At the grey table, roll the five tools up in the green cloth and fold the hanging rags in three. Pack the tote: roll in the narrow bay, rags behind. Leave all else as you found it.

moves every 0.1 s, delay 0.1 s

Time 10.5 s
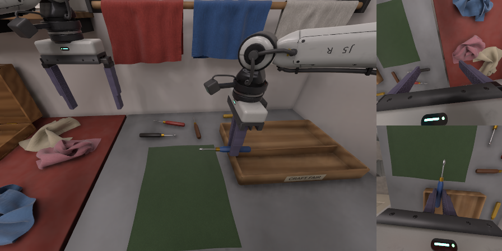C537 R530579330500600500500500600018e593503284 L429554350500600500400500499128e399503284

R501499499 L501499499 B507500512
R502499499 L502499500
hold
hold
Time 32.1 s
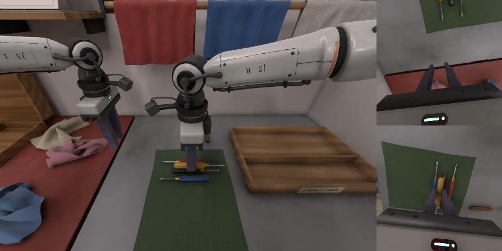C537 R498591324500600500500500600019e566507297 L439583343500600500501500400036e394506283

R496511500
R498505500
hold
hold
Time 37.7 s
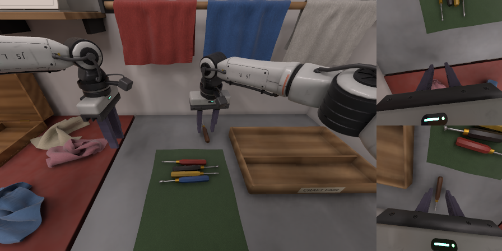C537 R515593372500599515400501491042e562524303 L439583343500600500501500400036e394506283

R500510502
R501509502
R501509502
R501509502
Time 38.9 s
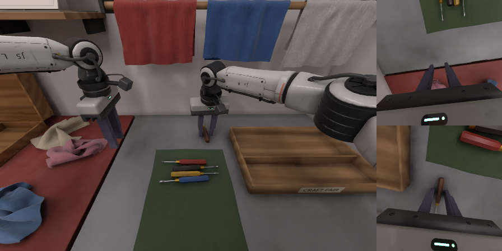C537 R516599373500599516400501492034e562527303 L439583343500600500501500400036e394506283

hold
R500500500500500500496
hold
R500500500500499500496
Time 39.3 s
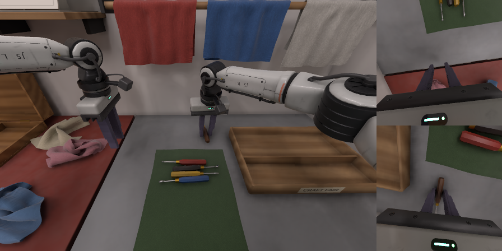C537 R516600373500599516400501492026e562527303 L439583343500600500501500400036e394506283

hold
R500500500500500500496
hold
R500500500500500500496
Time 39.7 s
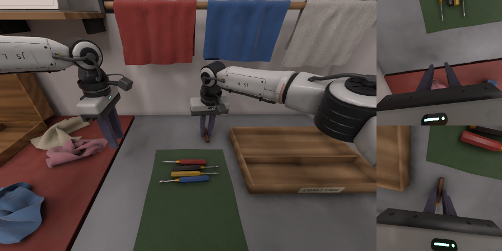C537 R516600373500599516400501491018e562527303 L439583343500600500501500400036e394506283

hold
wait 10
R499491498499501500500
R498482496499503500500
R496475492500507500500
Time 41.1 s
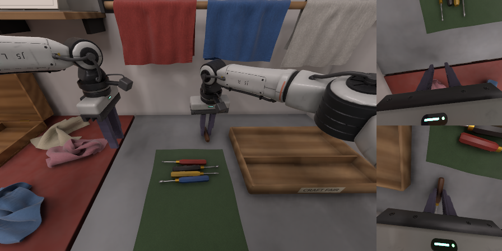C537 R515597372500599516400501492018e562526303 L439583343500600500501500400036e394506283

R495474487499511501500
R494479484499515501500e502482496
R493486483499517501500
R492491483499517500500
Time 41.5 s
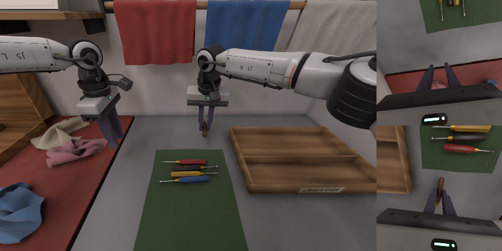C537 R513587367502599515401500511018e563519302 L439583343500600500501500400036e394506283

R493494484499517500500
R492495484499518500500
R492495484499518500500
R493496484500517500500
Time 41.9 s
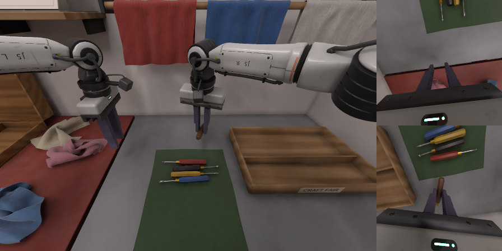C537 R509584359506599513407500537018e562515301 L439583343500600500501500400036e394506283

R493497484500517500500
R493498485500518500500
R493498485500518500500
R493499484500518500500
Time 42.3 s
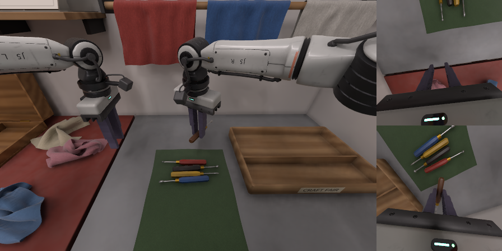C537 R506583353509599511420500560018e560513300 L439583343500600500501500400036e394506283

R493500483500518500500
R493500483500517500500
R493500483499517500500
R493501483499518500500e494494497
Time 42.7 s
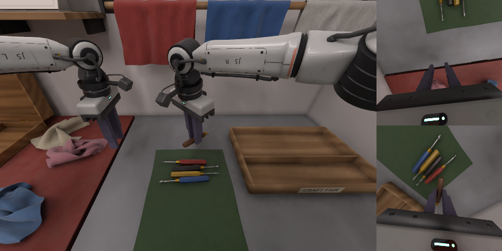C537 R503583344512599508442501581018e558510299 L439583343500600500501500400036e394506283

R494502483499518500500
R494502483500518500500
R494503483500518500500
R493504483499517499500
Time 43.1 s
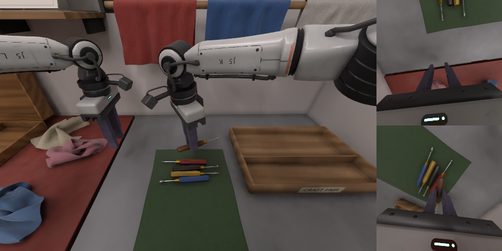C537 R501584338514599505464501593018e556508298 L439583343500600500501500400036e394506283

R494505484499517499500
R494506483500518499500
R494508484501517500500
R495512487501514500500
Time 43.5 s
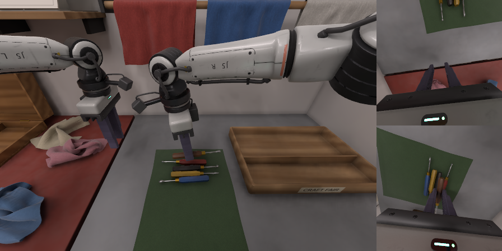C537 R498586330516599500489501599018e554507298 L439583343500600500501500400036e394506283

R496516490501511500500
R498517494501507500500
R499515497500504500500
R499509498
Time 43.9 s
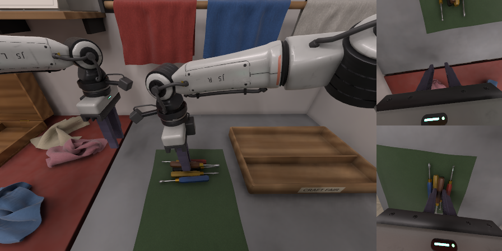C537 R496593326516599499505500600018e553509299 L439583343500600500501500400036e394506283

hold
R500500500
hold
R500500501501500500510
hold
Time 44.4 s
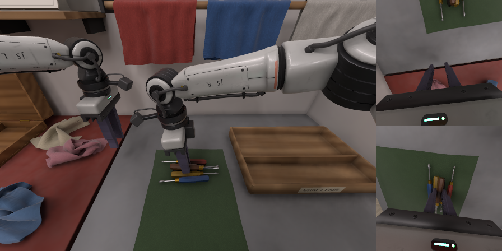C537 R496594326516599499505500600018e553510299 L439583343500600500501500400036e394506283

R500500500500500500500
hold
hold
hold
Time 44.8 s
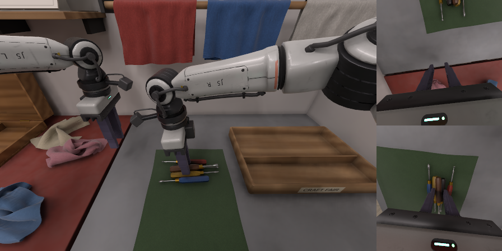C537 R496594326516599500505500600028e553510299 L439583343500600500501500400036e394506283

hold
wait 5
R500498500
R499493500500499501500
R499486501501499502503
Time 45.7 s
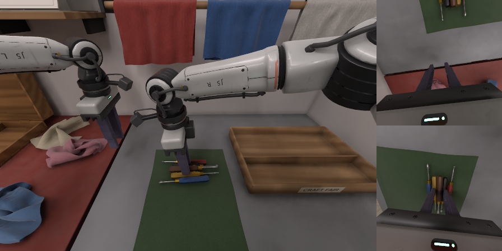C537 R496594326516599500505500600028e553509298 L439583343500600500501500400036e394506283

R504482504501499503500
R509482508500498504500
R517488513500498504500e521494498
R522494516500499504500e523497498
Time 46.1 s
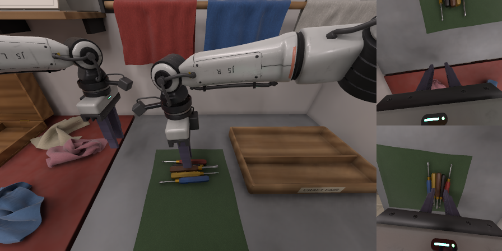C537 R498587328512599501503499600031e557507298 L439583343500600500501500400036e394506283

R524497516500500504500
R525499515499500503500 L502500500
R525499516500500503500 L511500501500500499500
R524500516500499503500 L522501501500500499496
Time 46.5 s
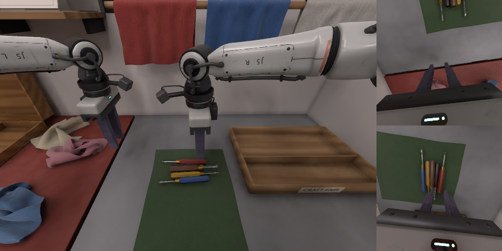C537 R508585335506600500502499600031e568507297 L439583343500600500501500400036e395506283

R524503516500499504500 L534504502500500499500e520497512
R523506516500499504500 L542507503500501498500e526499516
R522510516500499504500 L544512504e527503516
R519514515500499503500 L542516503500500498500e527506516
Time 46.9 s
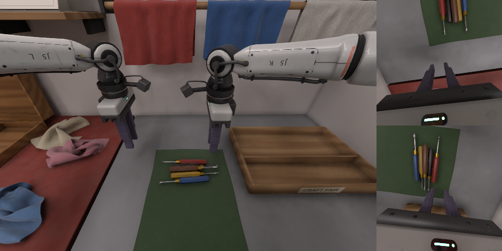C537 R519587342500600500501500600031e577510296 L453585344502600500500500400032e402506288

R514517510500499502500 L535519503
R508519506 L527521502
R504517503 L518520502
R502513501 L511517501
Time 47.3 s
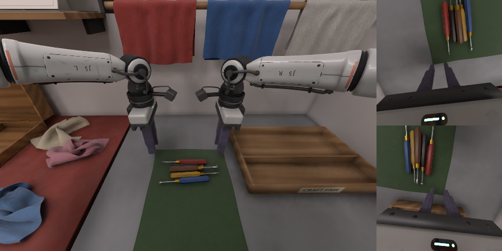C537 R525594347496600500499500600031e582515297 L468593345503600500500500400032e413509294

R500507500 L505509500
L501503500
hold
hold
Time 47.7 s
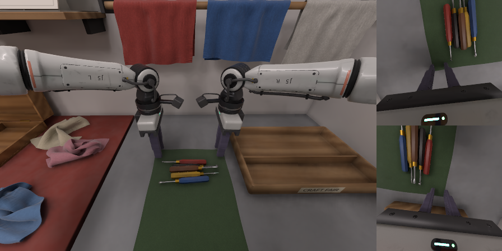C537 R525598347496600500499500600031e582517297 L471597346503600500500500400032e416512296

R500500500
R500503500 L500504500
R500505500 L500508500
R500505500 L500509500
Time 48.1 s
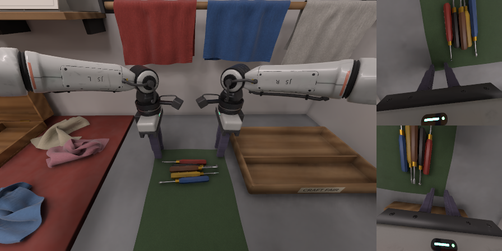C537 R525598347497600500499500600031e582517297 L471599346504600500500500400032e415512296

R500504500 L501508500
L501509500500500500497
R500503500 L501508500499500500508
L500507500
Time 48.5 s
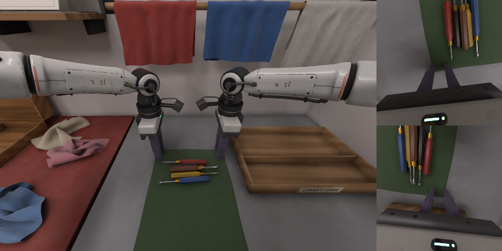C536 R525600347497600501499499600031e582518298 L471600346503600500500500400031e416513297

L500506500
R500501501500500500497 L500505500
R500502501500500500496 L500504500
R500502501500500500509
R500502500500500500505 L500504499500500499497
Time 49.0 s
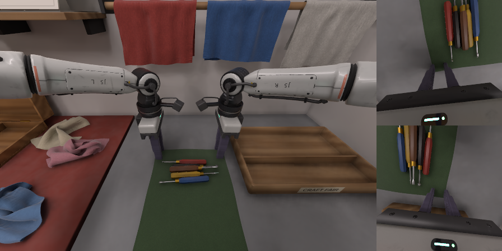C536 R525600347496600500499500600028e582518298 L471600346503600500500500400029e416513297

R500503500
R500503499500500500505 L500504498500500500493
R500503497500500500504 L500504497
R500503497500500500497 L500504496
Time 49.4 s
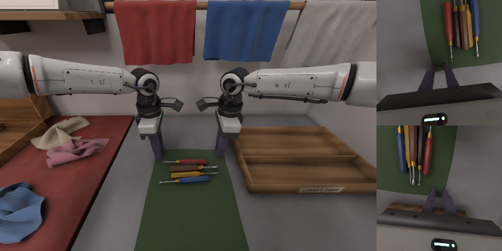C536 R525600347497600501499499600021e583518297 L471600346503600500500500400022e415513297

R500503497 L500504497499500500496
R500503497500500500493 L500504497499500500493
R500503497 L500504497
R500503498500501500496 L499504497500500500495
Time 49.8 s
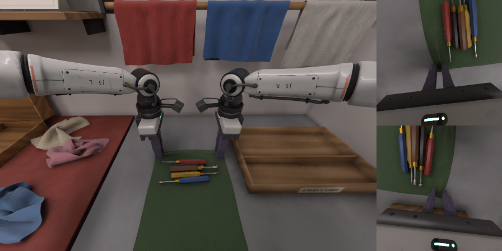C536 R525600346497600501499499600014e583518297 L472600345503600500500500400015e415513297

R500504498 L499504496
R500504497499500500497 L500504497499500500497
L500504496
R501504497500500500497 L500504496499500500497
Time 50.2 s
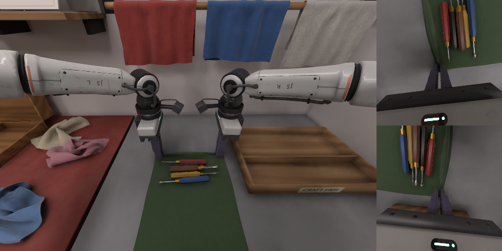C536 R525600345497600501500499600007e583517297 L471600344503600500501500400008e415512296

R501503496
L500505498
hold
R500504499499500500497
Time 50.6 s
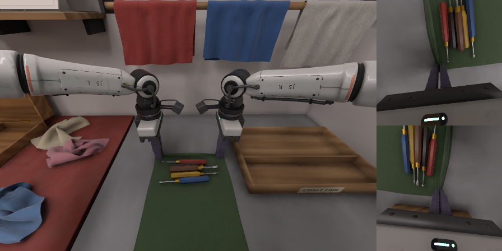C536 R525600344497600501500499600003e584517297 L472600343503600500501500400006e414512296

hold
hold
R500504499500500500504
hold
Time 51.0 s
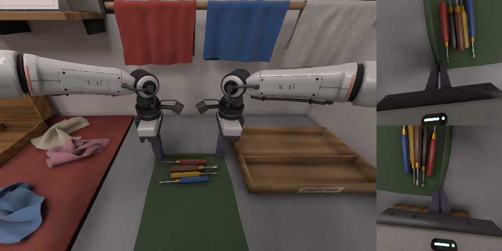C536 R525600344496600501500499600002e584517297 L472600343503600500501500400006e414512296

hold
hold
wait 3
R501502499 L499502497500500499500
R501499498 L499499497
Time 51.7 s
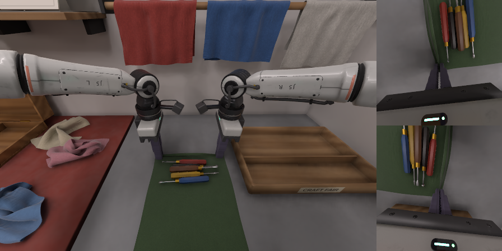C536 R525600344496600501500499600003e584517297 L472600343503600500501500400006e414512296

R501495497501499500500 L499496498501500500500
R501492497502499500500 L499492498503500500500
R501490496503500500500 L499490497504500500500
R500490496503500500500 L499490497503500500500
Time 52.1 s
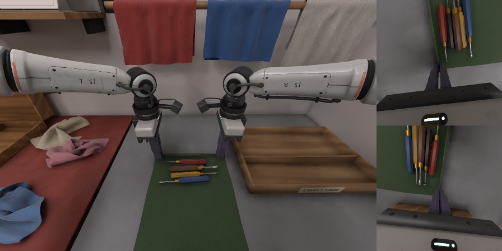C537 R525597342496600504499496600003e587515295 L471597341504600504500504400006e412509294

R500491495503500500500 L500491496503500500500
R500493495503500500500 L500491495504500500500
R501493494504500500500 L499492494505500500500
R501493493505500500500 L499493494505500499500
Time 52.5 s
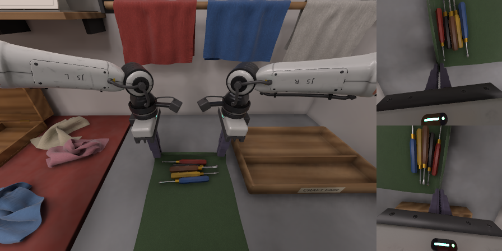C537 R525593340496599509499491600003e589512292 L471593339504599510500510401006e409506291

R500494493505500500500 L500495494505500499500
R500494494505500501500 L500495493505501500500
R501495493505500501500 L499495492505501500500
R501495492505500501500 L499495491504500499500
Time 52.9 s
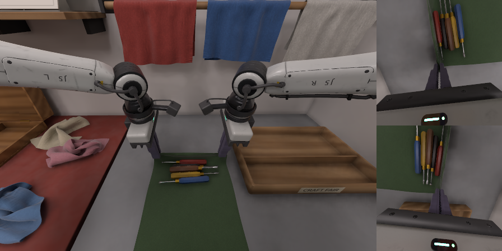C537 R525591337495598516499483599003e592510290 L471591337505598517500517402006e406503289

R500497491504500500500 L500497491504500499500
R500497491504500500500 L500497492504500499500
R501497491504500500500 L500497491504500500500
R501497491504500501500 L500497491504500500500
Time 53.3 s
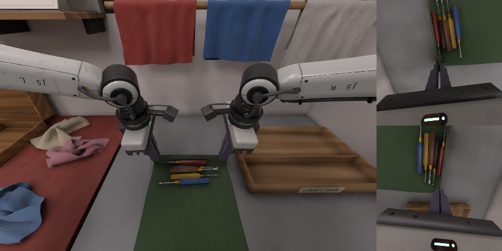C537 R525589333494597523499477597003e596508287 L471589333507597524500524403006e403501285

R501498491504500501500 L499498491504500500500e497492493
R500499491504500500500 L499499490504500499500e496492492
R500499490504500500500 L500500490504500499500
R500500491504500501500e504494494 L500500491504500500500
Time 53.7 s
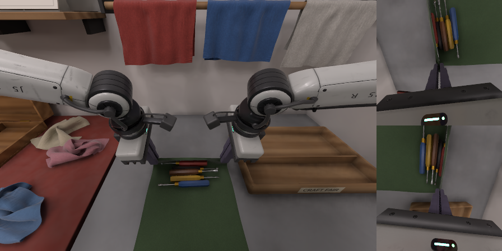C537 R525588329493595529499470596003e599506285 L471588329508595530500530405006e401498282

R501500491504500501500 L500500491503501500500
R500500490504500500500 L500500491503501499500
R500501491503500500500 L499501491503500499500
R501501493503500500500 L499501493503500500500
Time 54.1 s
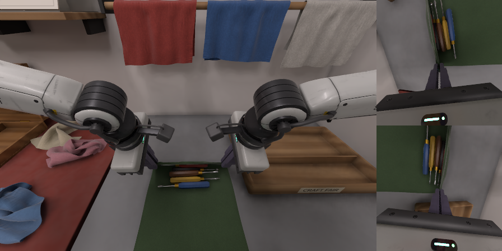C537 R525588325492593535500464593003e600505282 L471589325509593536500536407006e400496280

R501501495 L500501495502500500500
R501501496501500500500 L500501496501500500500
L499501498501500500500
hold
